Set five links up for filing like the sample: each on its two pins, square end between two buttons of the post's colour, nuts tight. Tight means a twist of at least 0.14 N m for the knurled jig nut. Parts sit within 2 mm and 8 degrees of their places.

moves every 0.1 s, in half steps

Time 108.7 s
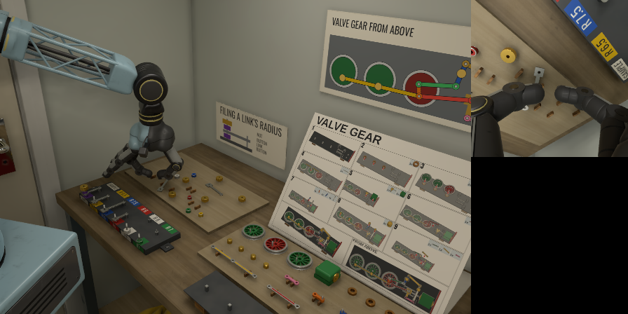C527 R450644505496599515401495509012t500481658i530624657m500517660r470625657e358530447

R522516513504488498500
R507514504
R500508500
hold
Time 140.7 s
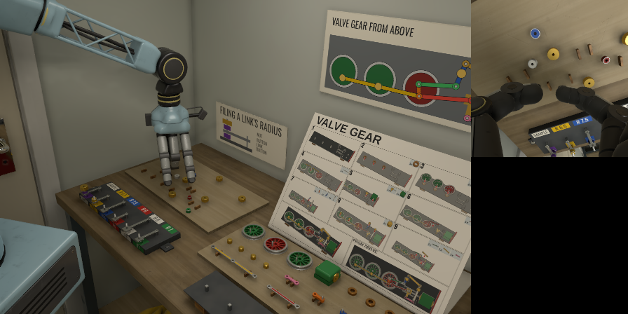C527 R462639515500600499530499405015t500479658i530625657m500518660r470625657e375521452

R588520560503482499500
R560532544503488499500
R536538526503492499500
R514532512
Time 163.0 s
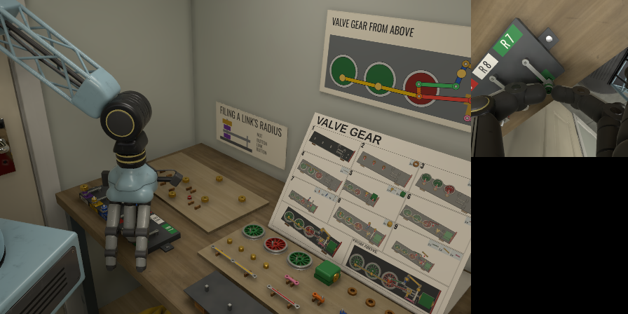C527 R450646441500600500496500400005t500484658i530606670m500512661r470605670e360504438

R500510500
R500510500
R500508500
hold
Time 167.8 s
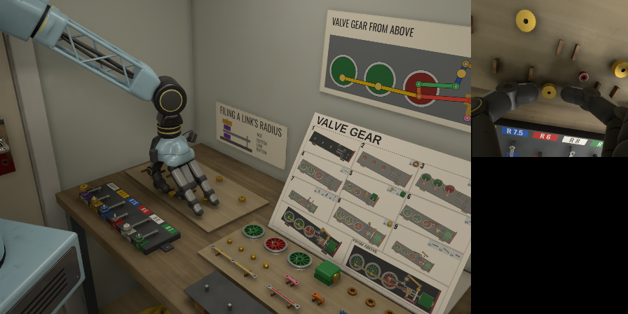C527 R462652494500600500580500439027t500474658i530623659m500524660r470622659e376518452

hold
hold
R500500500
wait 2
Rt500504500m500497500r500503498
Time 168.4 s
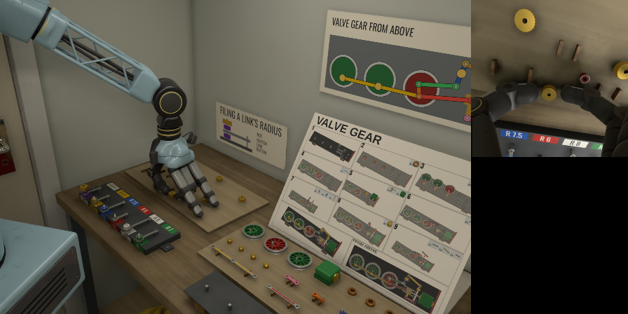C527 R462653494500600500580500439027t500474658i530623659m500524660r470622659e376519452

Rt500505500m500495500
hold
Rt500504500m500495500
Rm500495500
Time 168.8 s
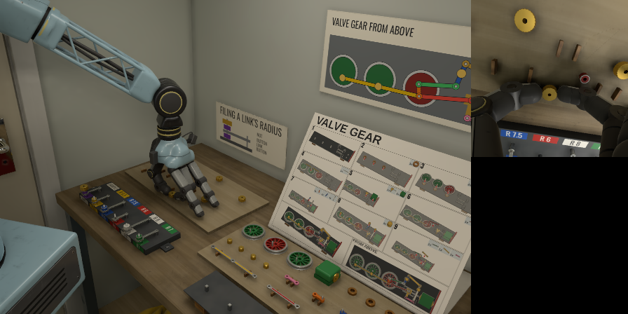C527 R462653494500600500580500439017t500479658i530623659m500519660r470624657e376519452

Rt500498500m500499500
Rt500500498i500500499m500498498r500497503
Ri500497503m500497498r500493506
R495490497500504500500t500503498i500495504m500496498r500493506
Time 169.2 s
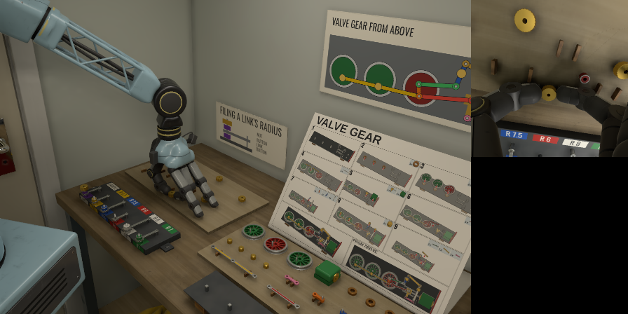C527 R462653494500600500579500439017t500478657i530620661m500518659r470620661e376519452

R481472493500510500500t500503499i500495504m500497499r500492506
R457454487500522500500r500492506
R430442480500536500500i500495504r500492506
R408444475500546500500m500497499r500492505e409468442
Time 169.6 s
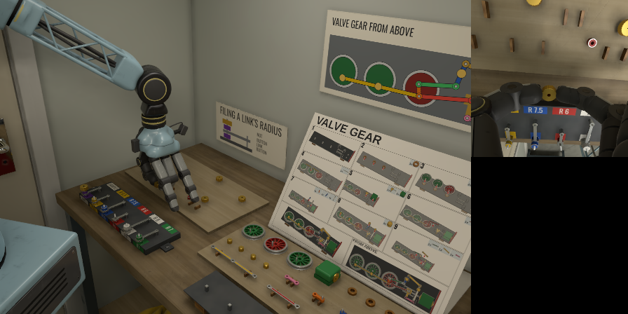C527 R450643491500600501565501424016t500479657i530615666m500518660r470611668e368512446

R395458469498552499500i500498501r500495503e401478436
R391476469498556499500e405486436
R393492470500556500500m500496499r500498501e412494437
R399500471500552500500i500497502e420500439
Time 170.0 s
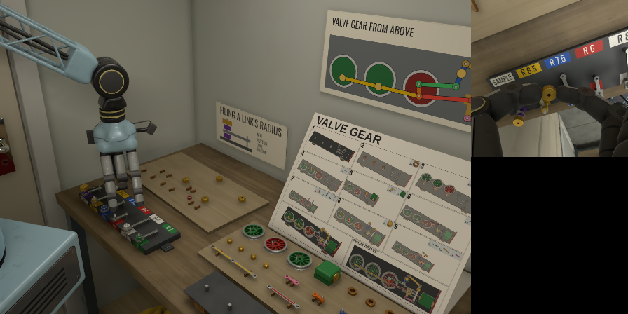C527 R428639485500600501530501404015t500479657i530613666m500518660r470606670e347508432

R408504475497546501500i500495503e430506445
R429510479497536501500
R454518487499524502500i500496502
R476518493499512502500t500502500i500497502m500496498
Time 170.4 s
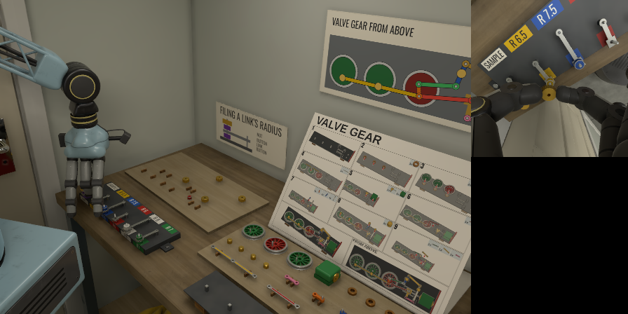C527 R414641481500600500506500400015t500479657i530607670m500518660r470606671e336510423

R492514498
R500508500
hold
hold
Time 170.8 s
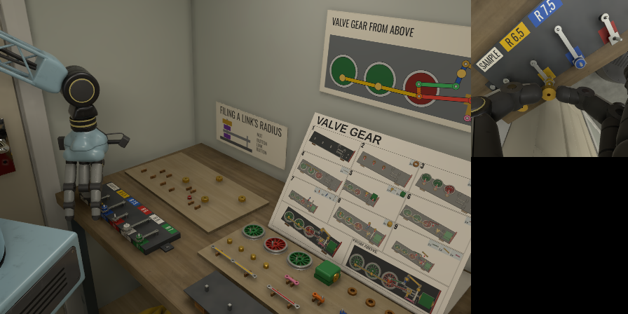C527 R414643481500600500506500400015t500479658i530606671m500518660r470606671e335511423

R500500500
hold
R500502500
R499506497
R499508497
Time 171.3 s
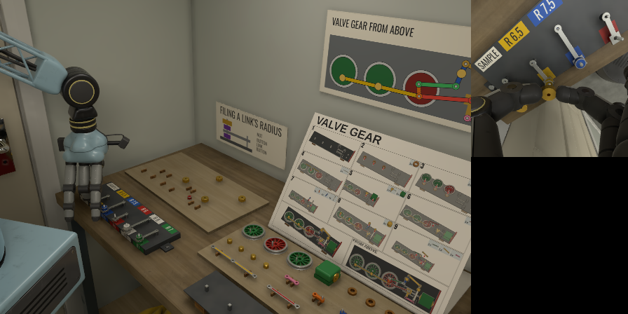C527 R413644481500600500506500400015t500479658i530605671m500518660r470606671e335511423

R499510497
R501510498
R500512500
R500510500500514500500
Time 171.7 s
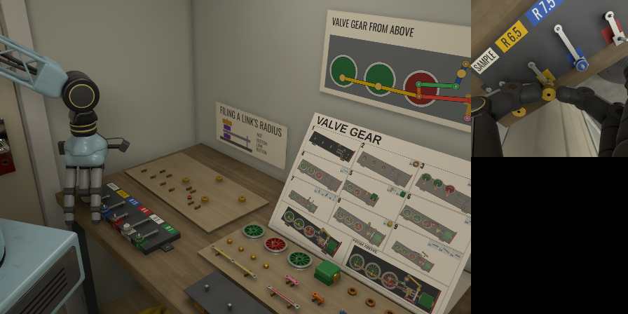C527 R413646481500600500506500400015t500479658i530605671m500518660r470606671e336512424

R498504499500542500500
R498500499500564500500e486518496
R500500500500576500500
R500500500500580500500
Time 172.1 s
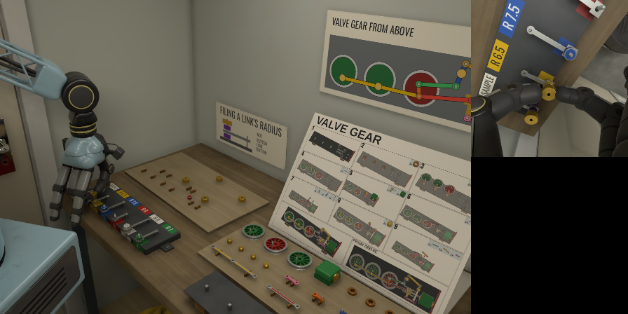C527 R413646481500600500458500409015t500479658i530605671m500517659r470606671e333516424

R500500500500576500500e488518497
R500500500500566500500
R500500500500538500500
R500500500500512500500
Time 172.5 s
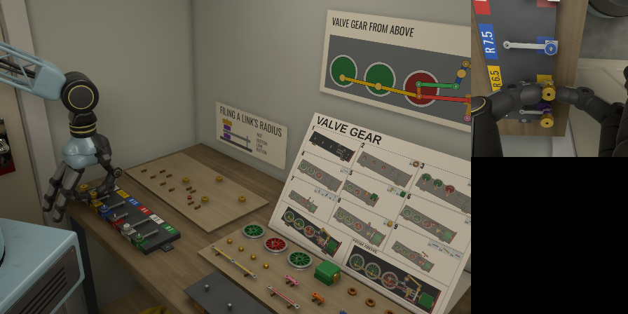C527 R413646481500600500427500432015t500479658i530605671m500517659r470606671e332518423

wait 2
R500500500500500500500m500498499
Rt500501500m500499500
Rt500499500m500501500
hold
Rt500499500m500501500
Rt500498500m500501500
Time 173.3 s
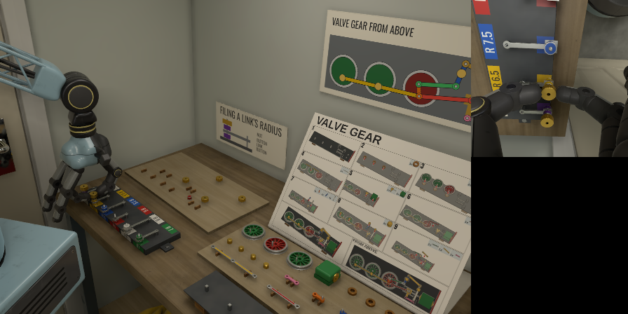C527 R413646481500600500427500432018t500477658i530605671m500518660r470606671e331518423

Rt500497500m500503500
Rt500497500m500502500
Rt500499500i500504497m500502500r500504497
Ri500512492m500502500r500511493
Ri500515490r500513491
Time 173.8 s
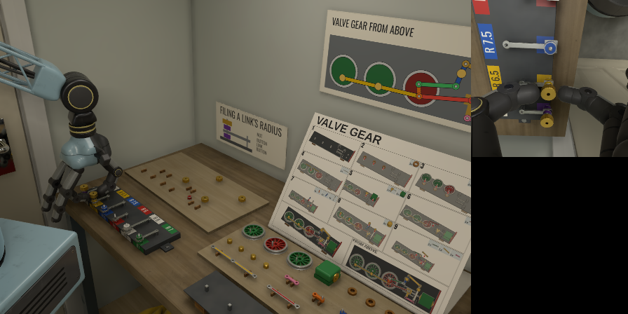C527 R413646481500600500427500432022t500475658i530610668m500521660r470610668e331518423

R502502501i500513490r500512492
R502504501i500508493r500509493
hold
R503502502
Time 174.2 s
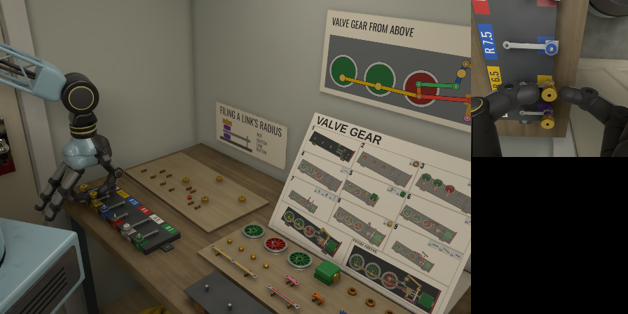C527 R413647481500600500427500432023t500475658i530623658m500522660r470623658e332519423

R515502513i500502499r500501499
R517502522r500501499
R480500514
R455500494m500493499
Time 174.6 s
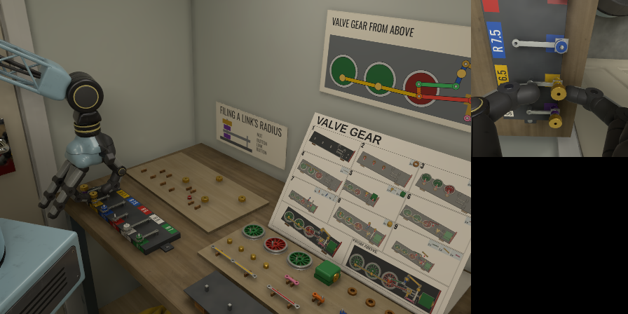C527 R413647483500600500427500432027t500475658i530625657m500526661r470624657e333519425

R485502461e481494477
R535500451m500498500e504494500
R547500495e523504525
R520498542t500504498m500501500e520512525
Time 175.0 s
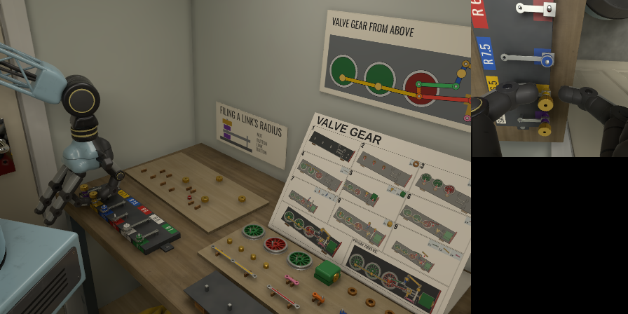C527 R415647477500600500427500432024t500474659i530625657m500521660r470624657e332519424

R471500539t500502499e492510498
R448500507m500496499
R486500464
R535500451
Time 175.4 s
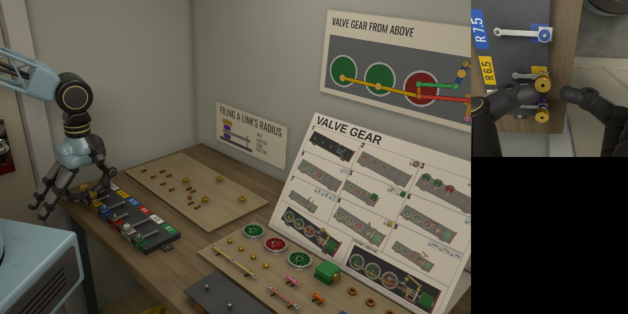C527 R409647482500600500427500432024t500476658i530625657m500523660r470624657e330519422

R548502493
R519500539
R471500539e490514497
R448500507
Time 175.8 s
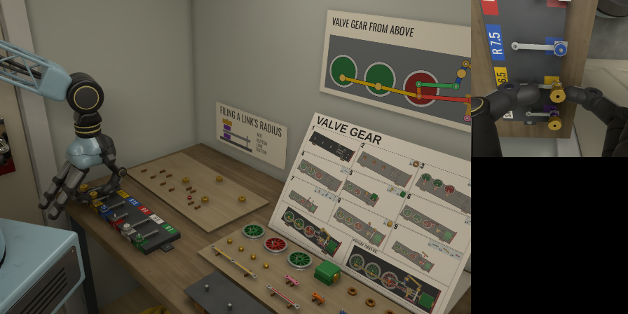C527 R415647483500600500427500432029t500476658i530625657m500528662r470624657e332520425

R486500464m500495498
R537500452m500499499
R548500493
R518498541e518514524
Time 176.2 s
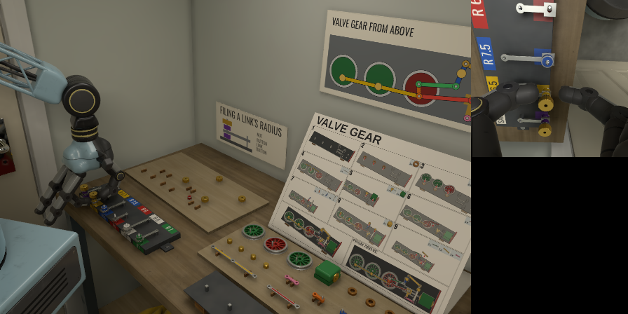C527 R416647479500600500427500432024t500475658i530625657m500522660r470624657e333518424

R470500540e489514496
R448500507e469502470
R487500462m500495499e483490478
R538500450m500498500e508488502
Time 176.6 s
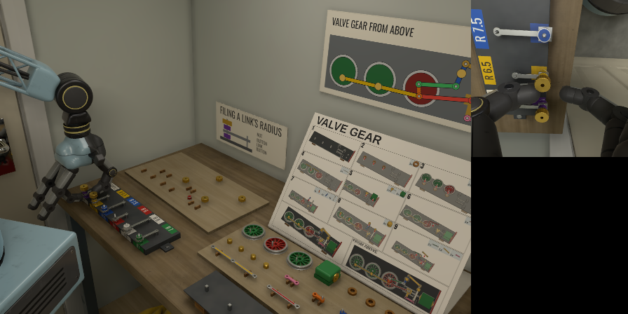C527 R410647481500600501427501432025t500474658i530625657m500523660r470624657e330519422

R548502493e524500526
R518498541e522512526
R470500540e492510498
R448500507
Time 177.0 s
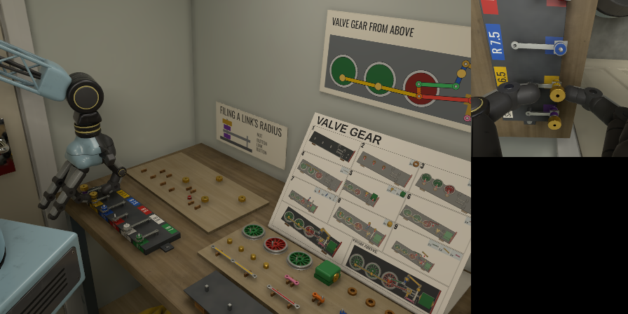C527 R413647483500600500427500432026t500476658i530625657m500526661r470624657e332520425

R487500462
R538500450
R548500493
R518498541e518516524
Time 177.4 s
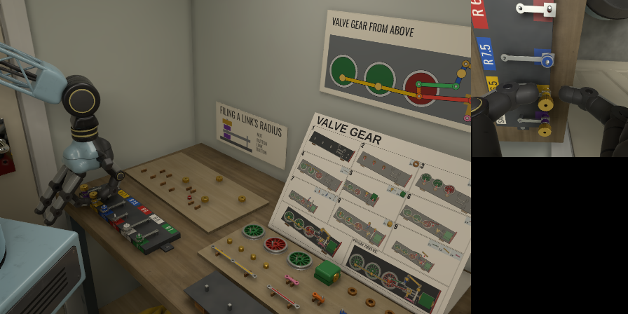C527 R416647478500600500427500432024t500475658i530625657m500522660r470625657e333518424

R470500540
R448500507
R487500462
R538500450
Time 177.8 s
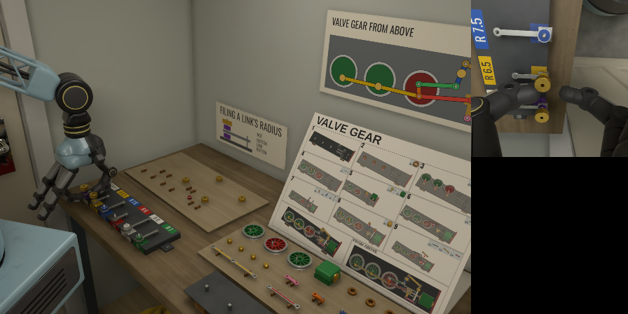C527 R410647481500600501427501432025t500474659i530625657m500522660r470625657e330519421

R548502493
R518498541e517516526
R470500540e488516497
R448500507
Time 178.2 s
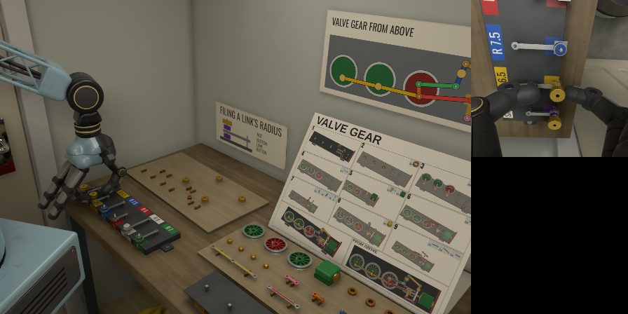C527 R413647483500600500427500432027t500476658i530625657m500526661r470625657e332520425

R487500462
R537500452
R548502493
R518498541e520514525
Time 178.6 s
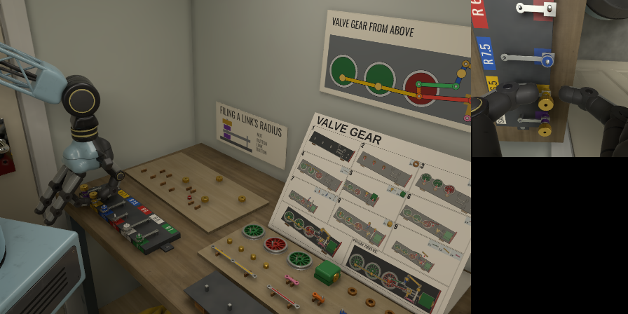C527 R416647479500600500427500432024t500475658i530625657m500522660r470625657e333518424

R471500539e490514497
R448500507e470504471
R486500464
R537498452
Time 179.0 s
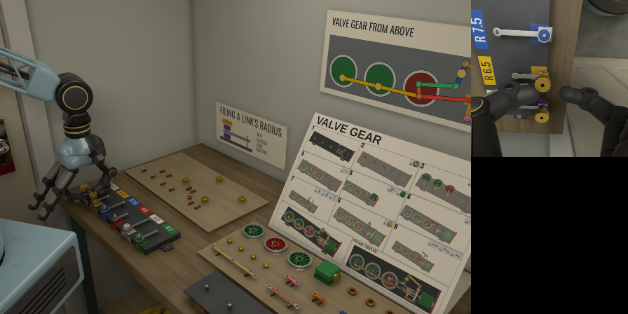C527 R410647481500600500427501432025t500474659i530625657m500522660r470625657e330519422

R548500493
R519500539
R471500539e490514497
R448500507
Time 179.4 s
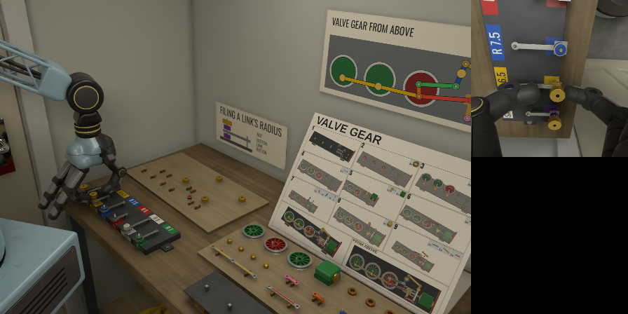C527 R413647483500600500427500432027t500476658i530625657m500526661r470625657e332520425

R486500464
R535500444
R540502454
R515498479
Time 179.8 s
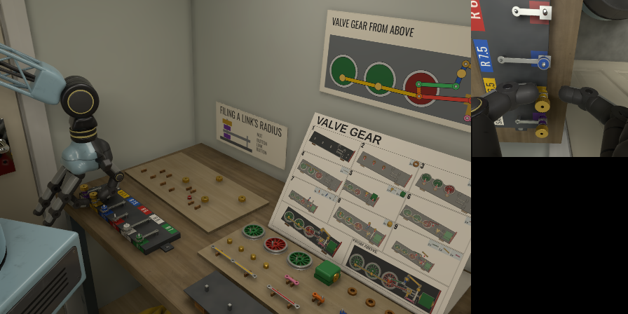C527 R415647475500600500427500432024t500475658i530625657m500522660r470625657e332517423

hold
hold
hold
R501500505
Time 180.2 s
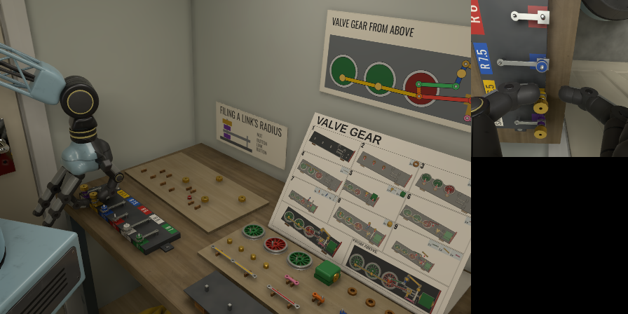C527 R415647475500600500427500432023t500476658i530625657m500522660r470625657e332517422

R508500535
R509500561e515520525
R477500544e493516500
R446500510
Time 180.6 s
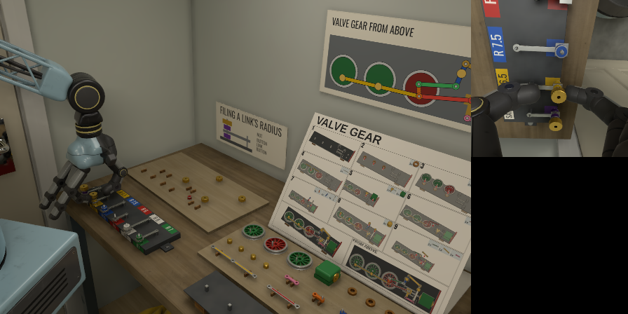C527 R414647483500600500427500432028t500476658i530625657m500527662r470625657e333520425

R477500468m500494498
R533500447
R548500489
R523500536e521516528
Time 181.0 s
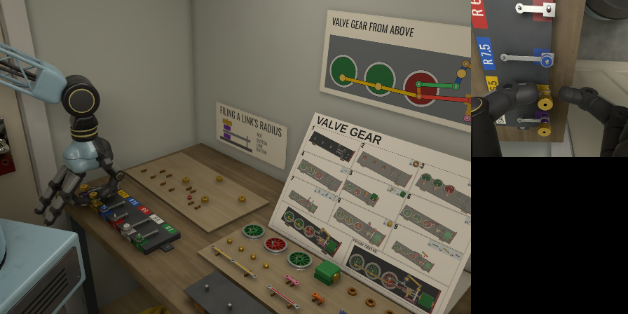C527 R415647477500600500427500432024t500474658i530625657m500522660r470625657e333518424

R474500541m500501500
R446500510m500497499
R481500468m500495498
R535500448m500498500
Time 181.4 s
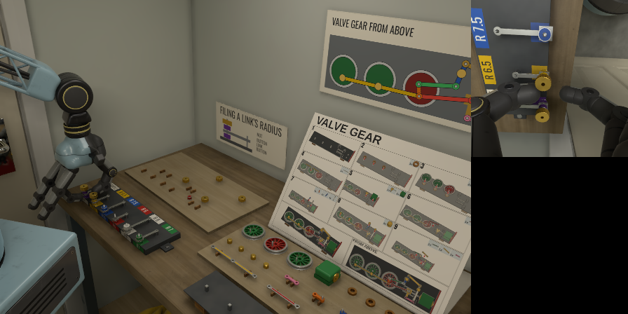C527 R410647481500600500427501432025t500474658i530625657m500523660r470625657e330519422

R548500489e521502524
R523498536e519516527
R474500541e496510500
R447502511e472502472
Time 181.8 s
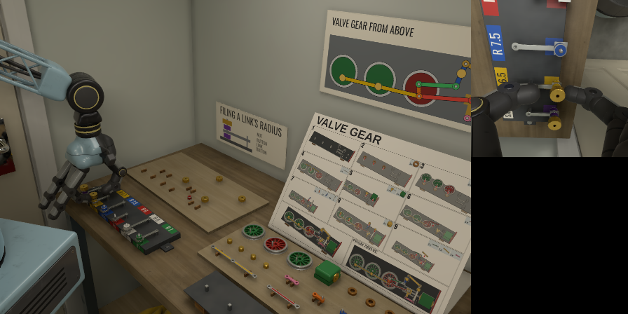C527 R414647483500600500427500432027t500476658i530625657m500526662r470625657e333520425

R482500467m500495498
R533500447m500499499
R548500489
R525498537
